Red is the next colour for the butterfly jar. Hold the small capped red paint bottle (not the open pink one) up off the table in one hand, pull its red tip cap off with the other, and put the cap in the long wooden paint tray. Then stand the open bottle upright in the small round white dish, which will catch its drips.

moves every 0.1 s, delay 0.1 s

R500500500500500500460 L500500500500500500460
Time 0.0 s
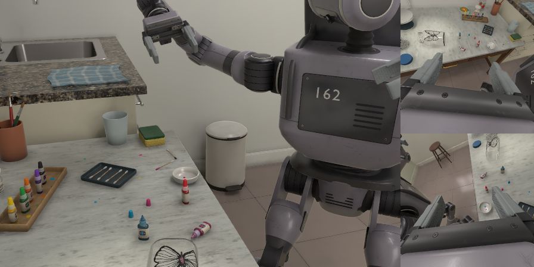C522 R486555512537551422407520469094e501571601 L580551430413548511514503599094e669582410

R500503498500499500460 L496503502500500500460
R501507495501499501460 L491508505500500500460
R501513490501498502500 L482515509
R502518486502497503462 L473521513500499500500
R502524481503496504500 L464528516501499500475
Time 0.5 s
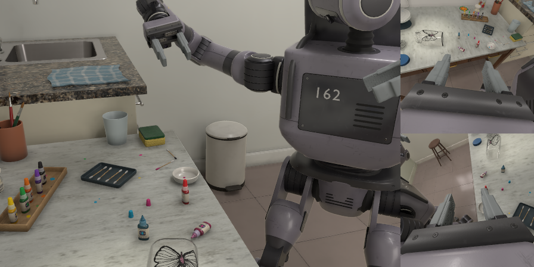C522 R486560509538553424407518467043e500571600 L573557433413548510513503599054e665584409

R502530476503495505500 L458533520501499500500
R503535473504494506500 L455536522501498499500
R503538471504493507500 L454537523
R503539470504493507500 L454537522500499500500
R503539470504494507500 L454538522500499500500
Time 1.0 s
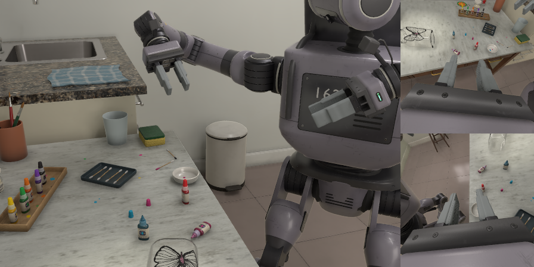C522 R488578494540562432410511457036e493569594 L550575444413549509511502599040e647591410

R503539470504494506500 L453538522500498500500
R502538470504493506500 L453537522501498500500
R502537471504493507500 L454537522
R502536472504494507500 L454537522500498500500
R502534474504495506500 L455536521500498500500
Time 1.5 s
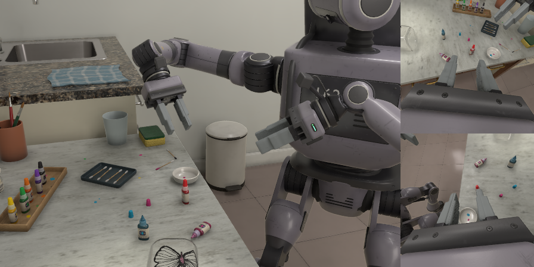C522 R489598479539571442415504447036e481570581 L526595456413549507509501600040e628601418

R502531477503495505500 L456535520
R502525481502496504500 L462530517501499500500
R502520484502497504500 L468525515
R501515488502498503500 L477519510500499499500
R500510492501498502500 L484513506500499499500
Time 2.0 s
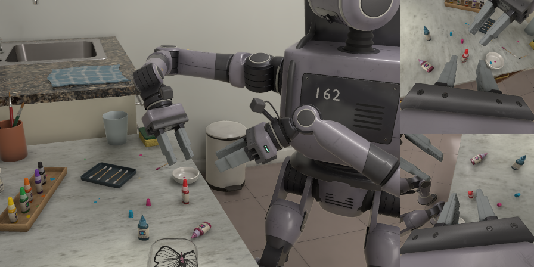C522 R490610469538577448419500441036e475573570 L508609465414550506507500600040e614607429

R500506496 L491507503500499500500
L496503501
hold
hold
R500500499500500500492
R503504497500499500500
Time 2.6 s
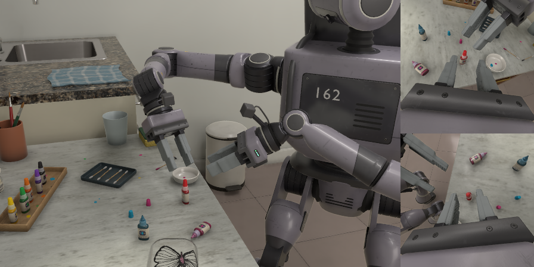C522 R490612468538577449420500440036e474573568 L505611466414550506506500600040e613607431

R505509495500497500500
R507513493500496500500
R507514492500496500500
R506512493500497500500
R505509495500498500500
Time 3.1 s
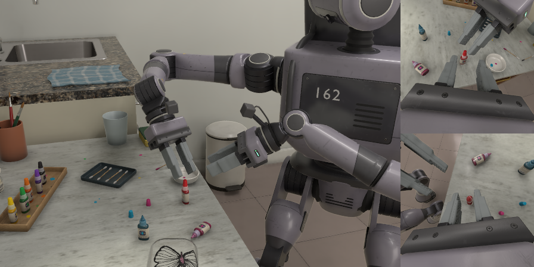C522 R493617465541577451423500436028e472576564 L505611466414550505506500600040e613607431

R503505497
hold
hold
R500500500500500500472
hold
hold
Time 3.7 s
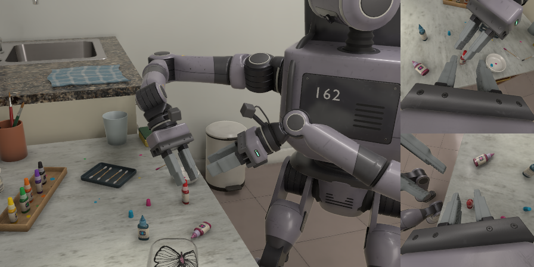C522 R494619464541577451424500435028e472576563 L505611466414550505506500600040e613607431

hold
hold
hold
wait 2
R500492500500502500500
R499482500500505500500
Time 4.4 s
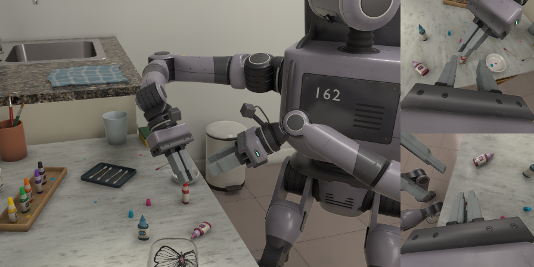C522 R494618464541577451423500436009e472576563 L505611466414550505506500600040e613607431

R498470500500511500500
R496464499500516500500 L499501500
R493466500500521500500 L495501500
R490474501500524500500 L489502501
R489483501500522500500 L482504501
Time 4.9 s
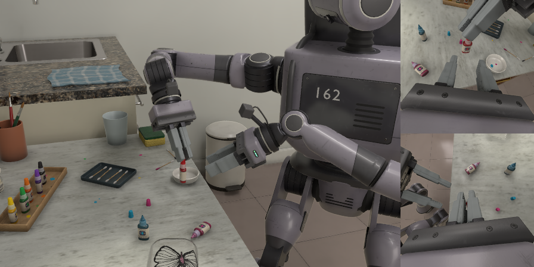C522 R491602464524577441407500462009e474573567 L503611466414550505506500600040e611607432

R491489501500518500500 L480504502
R493494501500514500500 L482503501
R495496501500509500500 L488502501
R497498501500505500500 L494501500
R499500500
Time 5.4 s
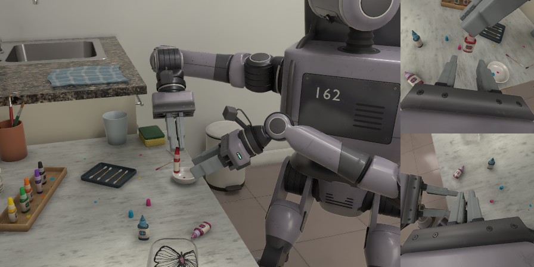C522 R488599464511577437401500484009e474572569 L495613467414550506506500600040e606606436

hold
L500500500
hold
R502500500
R507497500
R514495500
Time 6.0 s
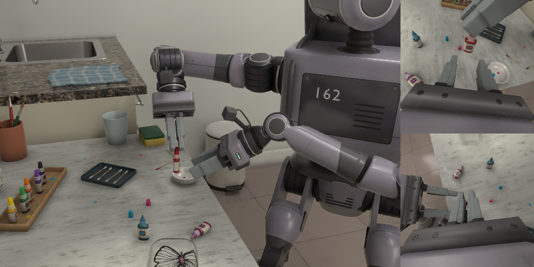C522 R489599464511577437401500484009e474572569 L495613467414550505506500600040e606606436

R520494499
R523494498
R521496499
R516499499
R508500499
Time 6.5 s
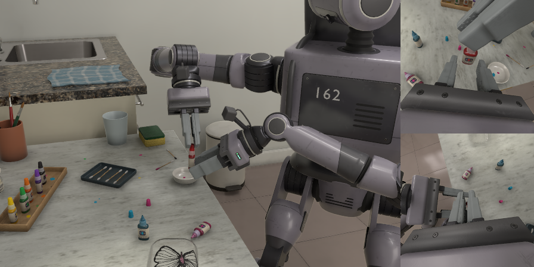C522 R498596464510577437401500484009e473573565 L495613467414550505506500600040e606606436

R503500500
hold
L500500500500500500476
hold
hold
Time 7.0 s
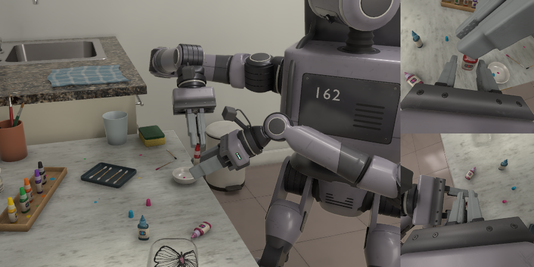C522 R500596464510577437401500484009e473573565 L495613467414550506506500600040e606606436

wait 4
L500500500500500500494
hold
hold
R500497500
R500493500
R500489499
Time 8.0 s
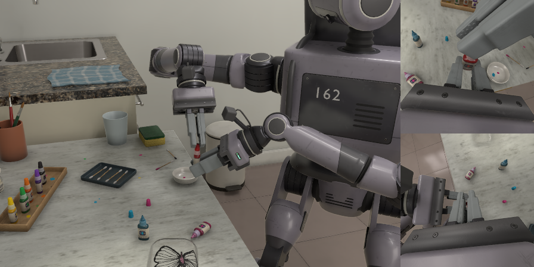C522 R500596464510577437401500484009e473573565 L495613467413550506506500600022e606606436

R500485499500500500500
R500486500
R501489500
R500493500
R500497500
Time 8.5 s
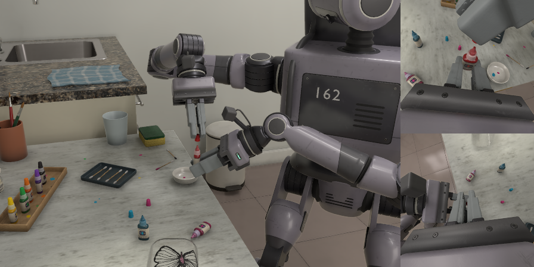C522 R500590464510577437401500484009e472573562 L495613467414550506506500600022e606606436

hold
hold
R492503502500503500500
R483505505499508501500
R471507509498513501500
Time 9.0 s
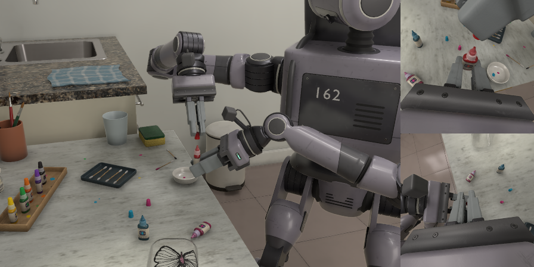C522 R498590464508577437401500487009e473573565 L495613467414550506506500600022e606606436

R461509513498518502500
R449512516498523502500e513496530
R443514519497526502500e515498528
R438515521497528503500
R438515521497528503500
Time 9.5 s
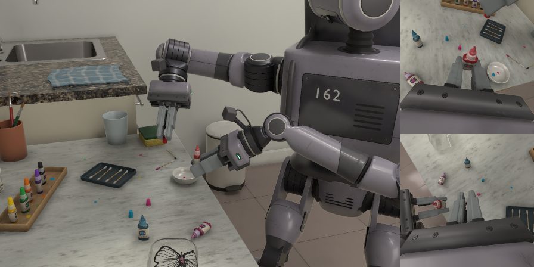C522 R474596472482574435403498524009e480571579 L495613467414550506506500600022e606606436

R438515522497529503500
R439515522497529503500
R439515523497528503500
R438515523497528503500
R439515524497529503500
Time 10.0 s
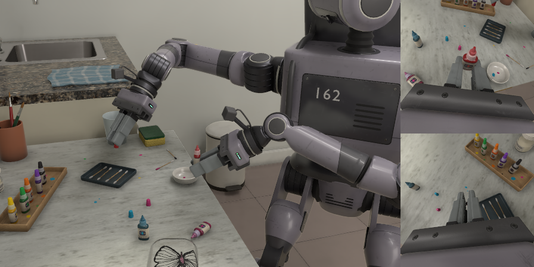C522 R441604484449569449428497569009e482569582 L495613467414550506506500600022e606606436

R441515523497529503500
R445517520497527502500
R451520517498524502500
R464524510499518502500
R477525504499512502500
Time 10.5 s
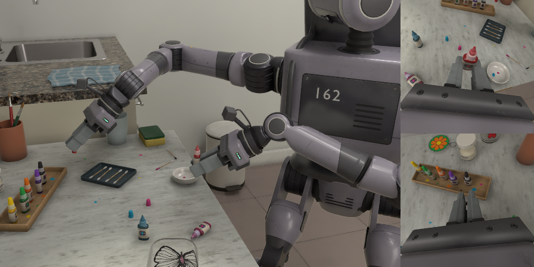C522 R413613494428565475467499594009e477572574 L495613467414550505506500600022e606606436

R487522500499507501500
R493516498499504500500
R497509499
hold
hold
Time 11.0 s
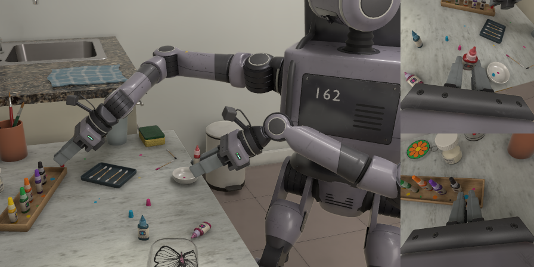C522 R407621494426564482476500597009e475574571 L495613467414550506506500600022e606606436

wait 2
R496504496
R492508493
R492511493
R495511495
R497511497
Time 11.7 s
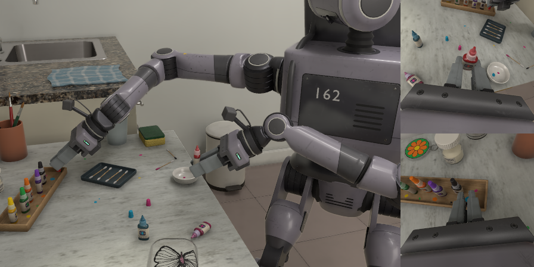C522 R405625492426564482476500597009e474575567 L495613467414550506506500600022e606606436

R498510499
hold
R500501500
hold
hold
R500500500500500500510
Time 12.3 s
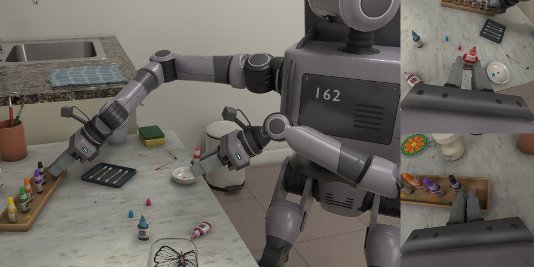C522 R404628491426564481476500597009e473576566 L495613467414550506506500600022e606606436

R500500500500500500506
hold
hold
hold
hold
hold
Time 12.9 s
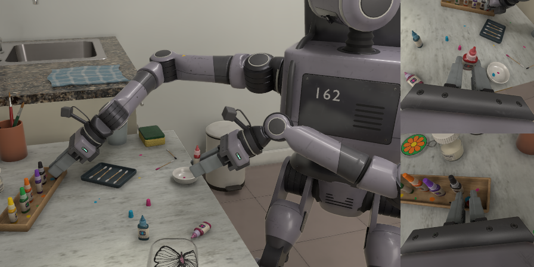C522 R404628491426564481476500597015e473576566 L495613467414550506506500600022e606606436

hold
R501493500
R502485500
R506476501500498500500
R512471501501495500517
R525469498502490499500
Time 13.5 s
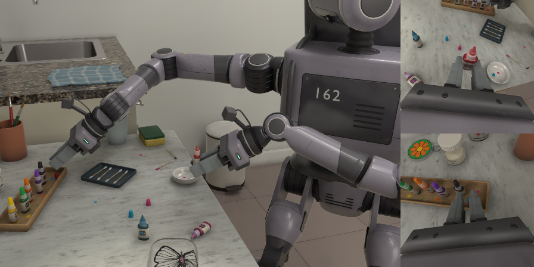C522 R407619492426564479473500596015e475574570 L495613467414550506506500600022e606606436

R539468493502484498500
R551473489502478497500e513494524 Le500499500
R558479485503474497500
R562482483503472497500
R563483484504472497500
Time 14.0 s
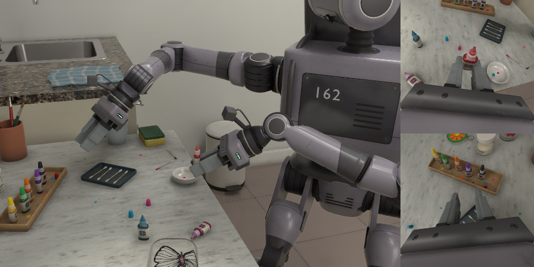C522 R433606486441568457438497578032e481570581 L495613467414550506506500600022e606606436

R563483484504472497500
R564483484504472497500
R564482484503472497500
R565481484503472497500
R565482485503472496500
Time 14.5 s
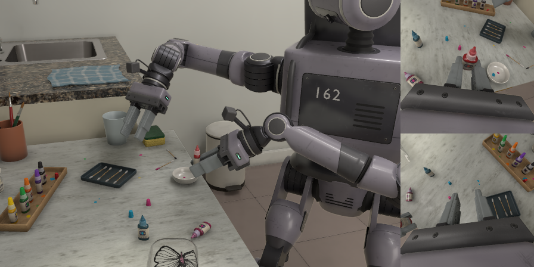C522 R466596479470573439408495540032e483570583 L495613467414550506506500600022e606606436

R565482486504471496500
R562484486504472497500
R557487486503475497500
R543498485502479497500
R528509484502483498500
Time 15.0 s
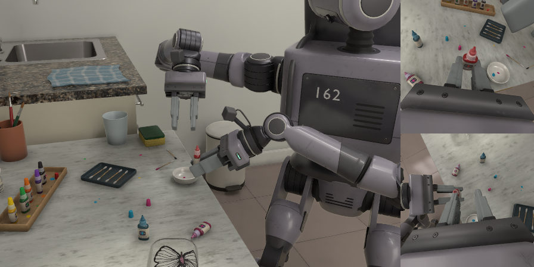C522 R495590472502578437400498495032e476571572 L495613467414550505506500600022e606606436

R515515486502489498500
R506512490501494499500
R502507495
hold
hold
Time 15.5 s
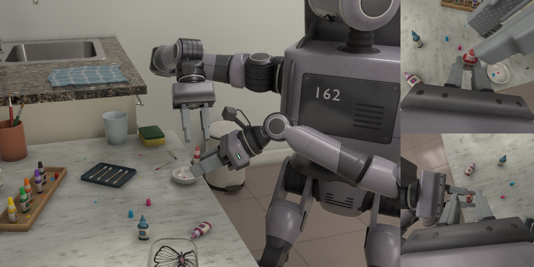C522 R499595467510579440401500484032e473572567 L495613467414550506506500600022e606606436

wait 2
R500503498500500500492
R500507496
R501510495
R501511495
R501510495
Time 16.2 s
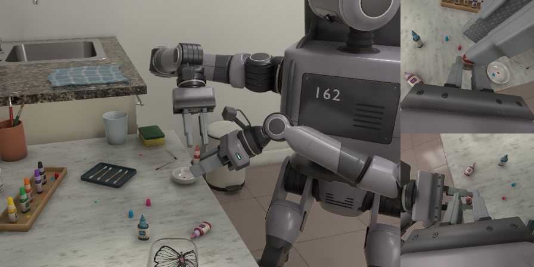C522 R500598465510579440401500484024e473573565 L495613467414550505506500600022e606606436

R501508495
hold
hold
R500500500
R500500500500500500485
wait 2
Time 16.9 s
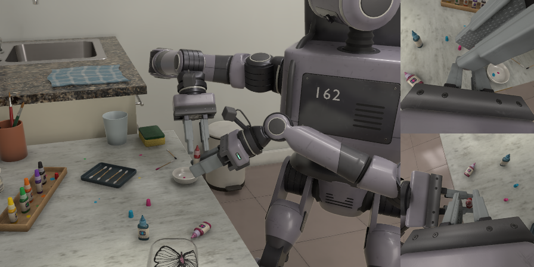C522 R500600464510579440401500484024e472573564 L495613467414550506506500600022e606606436

hold
hold
hold
R500500500500500500496
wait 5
L500500500500500500511
hold
hold
hold
hold
